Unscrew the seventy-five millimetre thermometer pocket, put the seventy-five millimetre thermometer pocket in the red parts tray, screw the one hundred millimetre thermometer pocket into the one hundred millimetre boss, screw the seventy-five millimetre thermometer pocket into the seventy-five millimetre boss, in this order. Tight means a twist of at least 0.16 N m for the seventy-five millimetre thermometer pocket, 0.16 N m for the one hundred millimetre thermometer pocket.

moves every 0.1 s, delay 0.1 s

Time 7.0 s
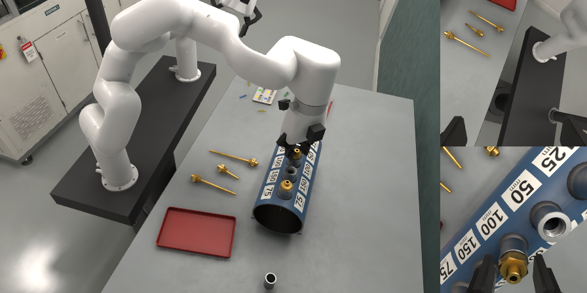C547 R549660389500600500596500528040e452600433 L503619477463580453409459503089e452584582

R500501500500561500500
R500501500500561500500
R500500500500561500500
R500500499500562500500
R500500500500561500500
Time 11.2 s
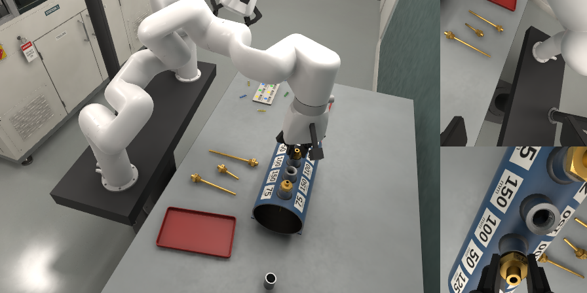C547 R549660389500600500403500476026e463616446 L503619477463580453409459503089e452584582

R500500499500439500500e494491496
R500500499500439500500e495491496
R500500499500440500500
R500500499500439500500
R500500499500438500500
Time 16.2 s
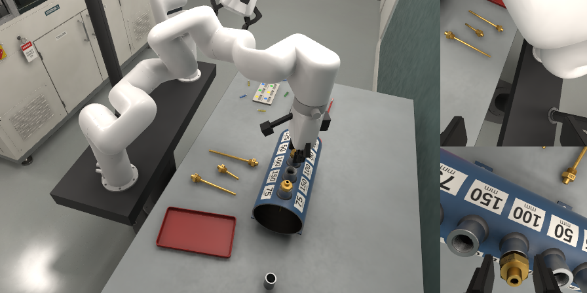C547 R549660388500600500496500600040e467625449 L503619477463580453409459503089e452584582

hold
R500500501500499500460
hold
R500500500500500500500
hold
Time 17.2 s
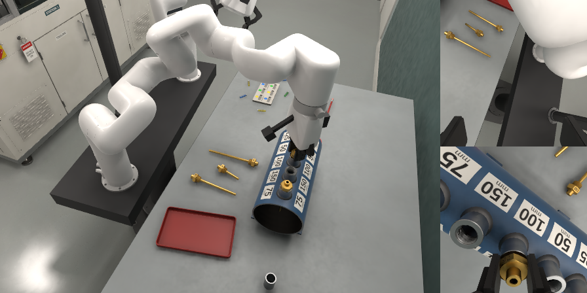C547 R549660389500600500464500593026e466623448 L503619477463580453409459503089e452584582

R500500499499439500500e497493499
R500500499499438500500e496492498
R500500499500439500500e495490497
R500500499500439500500e494490497
R500500499499439500500
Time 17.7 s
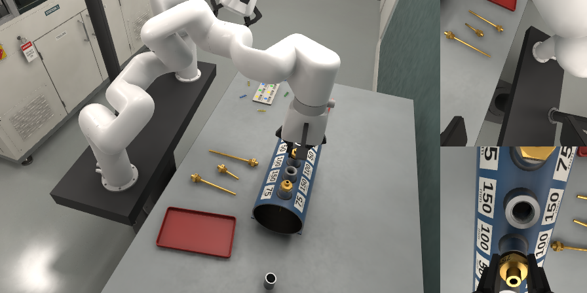C547 R549660389500600500401500512026e464619447 L503619477463580453409459503089e452584582

R500500499499438500500
R500500499500438500500
R500500499500439500500
R500500499500438500500
R501500499500439500500e494490495
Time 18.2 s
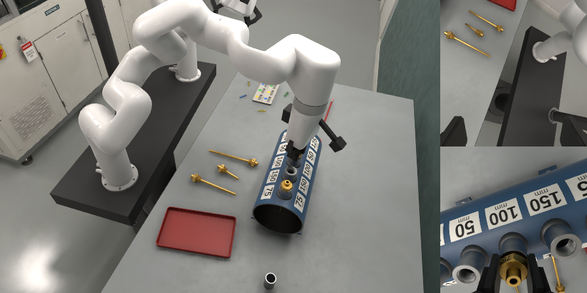C547 R549660389500600500443500418026e461612445 L503619477463580453409459503089e452584582

R501500499500439500500e494491495
R501500499500439500500
R501500499500438500500
R501500499500439500500
R500500499500439499500
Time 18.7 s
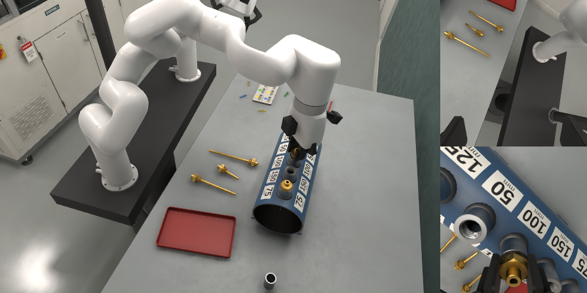C547 R549660389500600500546500411026e457607441 L502619477463580453409459503089e452584582

R500500500500439499500
R500500500500439500500
R500500500500438500500
R500500500500438500500
R500500500500443500500
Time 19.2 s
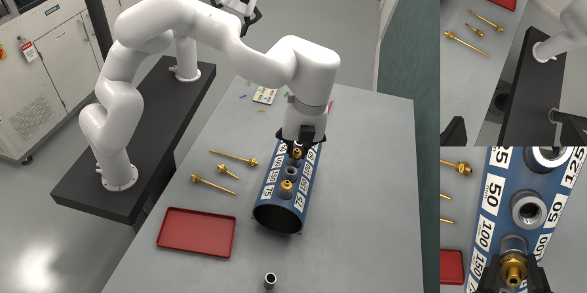C547 R549660388500600500600500500026e454601435 L503619477463580453409459503089e452584582

R500500500500463500500
R500500500500484500500
hold
hold
R500500500500501500514
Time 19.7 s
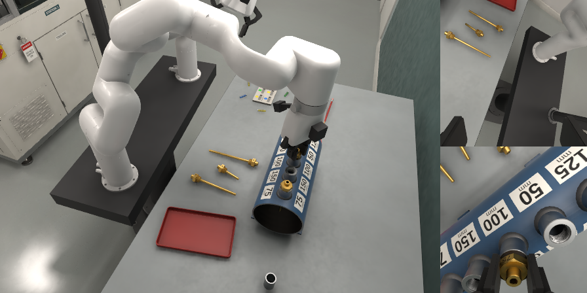C547 R549660388500600500585500553026e452599432 L503619477463580453409459503089e452584582

hold
hold
hold
R500500500500504500500
R500500500500524500500
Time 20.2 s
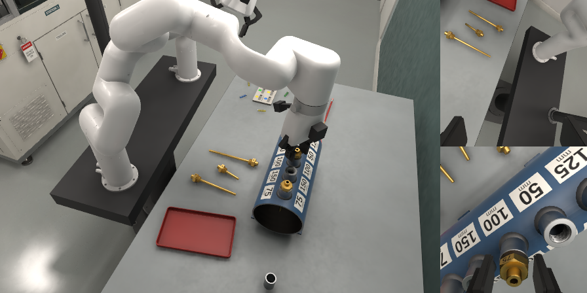C547 R549660388500600500585500552040e452599433 L503619477463580453409459503089e452584582

R500500500500546500500
R501500501500558500500
R500500500500561500500
R500500500500561500500
R500500500500562500500
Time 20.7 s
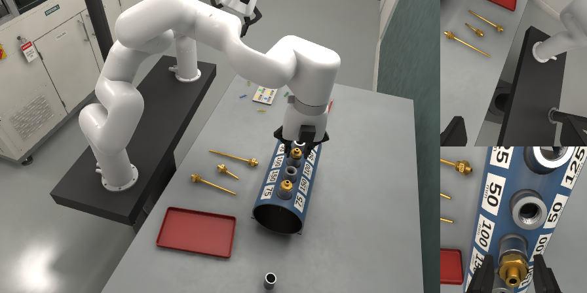C547 R549660388500600500598500480040e454603437 L503619477463580453409459503089e453584582

R501500500500561500500
R500500500501562500500
R500500500501562500500
R500501500500562500500
R500501500500561500500
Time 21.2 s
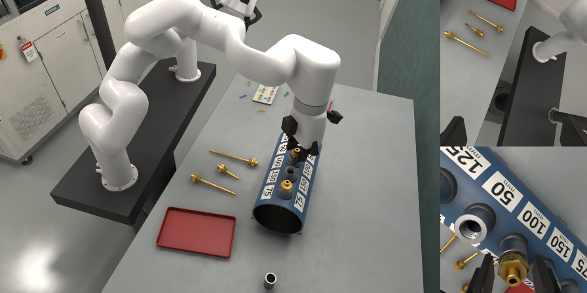C547 R549660388500600500527500404040e458608442 L503619477463580453409459503089e453584582

R500500500500561500500
R499500499501562500500
R500500500500561500500
R500500500500562500500
R501500501500561500500e508513505
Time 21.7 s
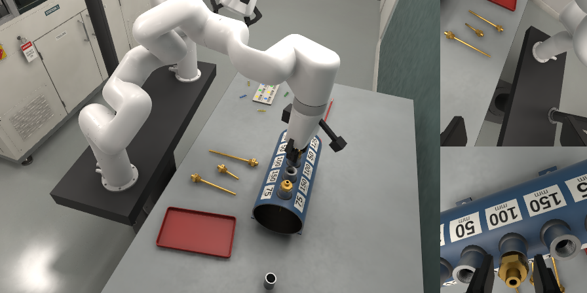C547 R549660388500600500427500432040e461614445 L503619477463580453409459503089e452584582

R500500499501561500500e508513504
R500500499501561500500e507512503
R499500499500562500500
R500501500500560500500
R500501501501561500500
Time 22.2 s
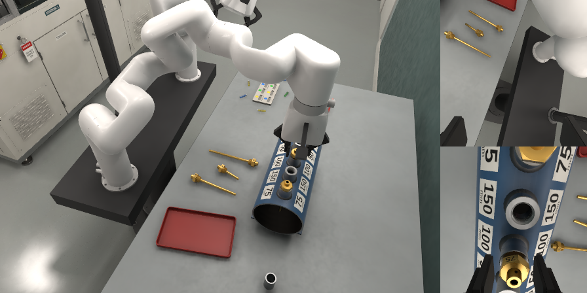C547 R549660388500600500406501534040e465620448 L503619477463580453409459503089e452584582

R500500499501562500500
R500500500500561500500e506510501
R500500500500557500500e506511501
R500501500500537500500
hold
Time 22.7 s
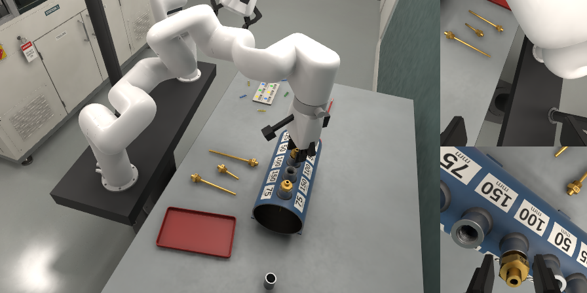C547 R549660389500600499484501599040e467625449 L503619477463580453409459503089e452584582

hold
hold
R500500500501500500460
hold
R500500500500500500500
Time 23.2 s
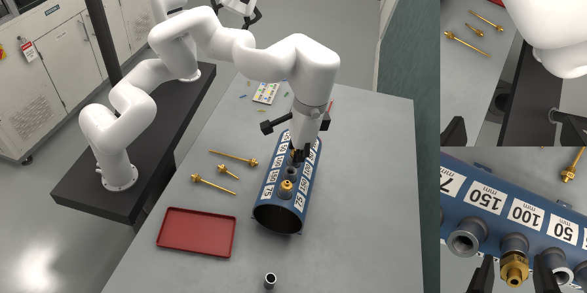C547 R549660388500600500497500600037e468625448 L503619477463580453409459503089e452584582

hold
hold
hold
R500500499499487500500
R500500499499464500500
R500500499499446500500
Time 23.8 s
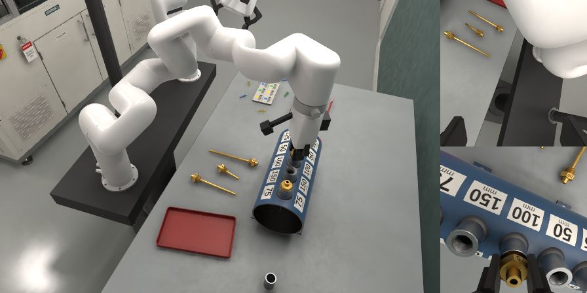C547 R549660389500600500491500600026e467625448 L503619477463580453409459503089e452584582

R500500499499440500500e496493499
R500500499499439500500e496493500
R500500499499439500500e495492499
R500500499500438499500e494491499
R500500499500439499500
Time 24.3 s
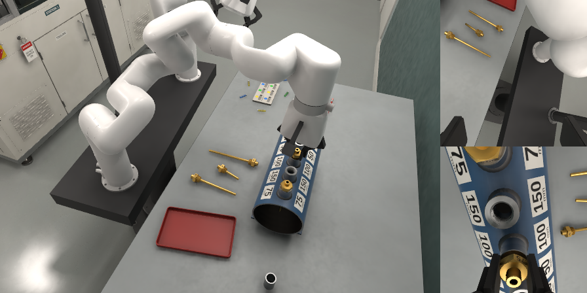C547 R549660389500600500410500544026e465620447 L503619477463580453409459503089e452584582

R500500499499439499500
R500500499500438499500
R500500499500438499500
R500500499500439499500
R500500499500439500500e494490496
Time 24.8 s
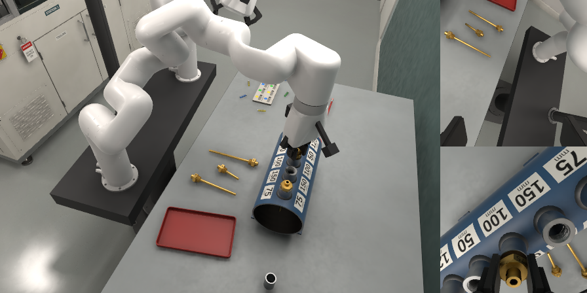C547 R549660389500600500420500440026e462614445 L503619477463580453409459503089e452584582

R500500499500439500500e494491496
R500500499500439499500
R500500499500439499500
R500500499500439500500
R500500499500439500500
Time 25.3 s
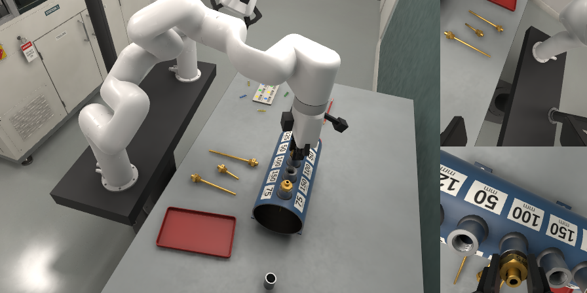C547 R549660389500600500515500401026e459609443 L503619477463580453409459503089e452584582

R500500499500439500500
R500500499500439500500
R500500499500439500500
R500500499500439500500
R500500499500439500500
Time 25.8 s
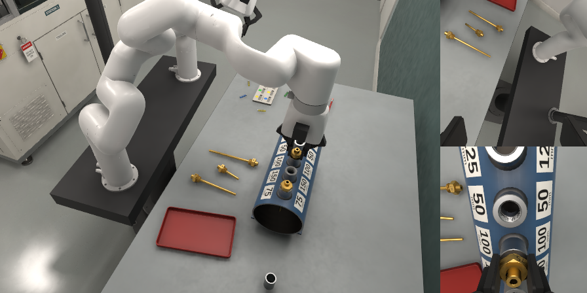C547 R549659389500600500595500468026e455603437 L503619477463580453409459503089e452584582

R500500499500439500500
R500500499500452500500
R500500499500474500500
hold
hold
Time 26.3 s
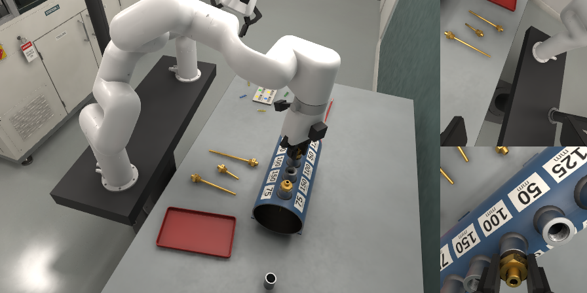C547 R549659389500600500585500552026e452599433 L503619477463580453409459503089e452584582

hold
R500500499500501500514
hold
hold
hold
